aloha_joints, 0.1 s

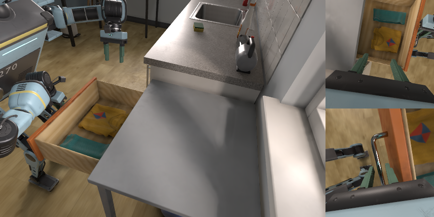R joints 102 20 -100 135 -125 79 27, 275 5 724, 4 27 -96, 100 -1 4, 32. L joints 122 50 -70 112 -80 90 -28, 493 180 961, 9 -31 -95, -99 1 -10, 64. Torso joints 315. Base. Camera 931 -570 1437, -17 72 -67, 95 30 8
[2.138, 0.872, -1.215, 1.950, -1.388, 1.572, -0.490, 0.58, 1.779, 0.354, -1.751, 2.355, -2.188, 1.372, 0.471, 0.29, 0.315, 0.000, 0.000, 0.000]

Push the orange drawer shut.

[2.138, 0.872, -1.216, 1.950, -1.388, 1.572, -0.490, 0.58, 1.779, 0.354, -1.751, 2.355, -2.188, 1.372, 0.471, 0.23, 0.315, 0.000, 0.000, 0.000]
